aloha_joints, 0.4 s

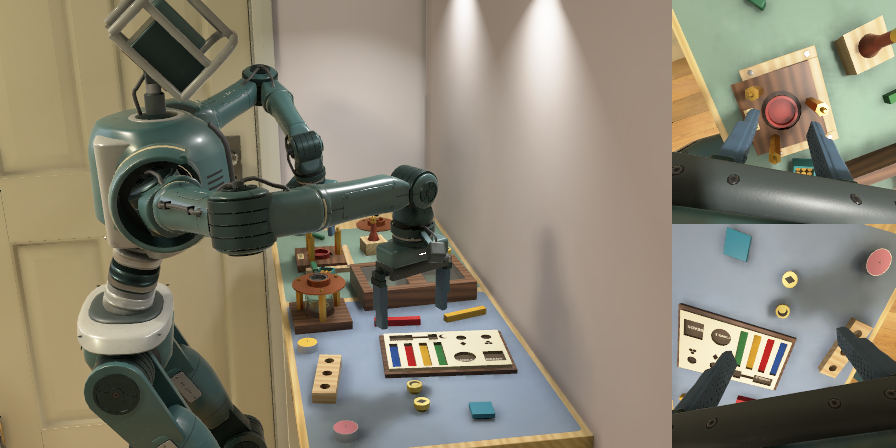R joints 117 67 -117 103 -80 86 97, 437 -359 1006, -1 1 -100, -90 -44 0, 110. L joints 112 54 -120 134 -99 82 -42, 344 237 945, 12 20 -97, 86 -51 0, 53. Torso joints 401. Base. Camera 182 -1576 1594, 10 94 -33, 99 -12 -3
[1.949, 0.942, -2.100, 2.346, -1.724, 1.433, -0.731, 0.48, 2.043, 1.170, -2.036, 1.796, -1.393, 1.507, 1.698, 1.00, 0.401, 0.000, 0.000, 0.000]

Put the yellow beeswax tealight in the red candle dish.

[2.017, 0.688, -1.945, 2.307, -1.461, 1.440, -0.555, 0.48, 2.046, 1.169, -2.035, 1.796, -1.392, 1.510, 1.699, 1.00, 0.399, 0.000, 0.000, 0.000]
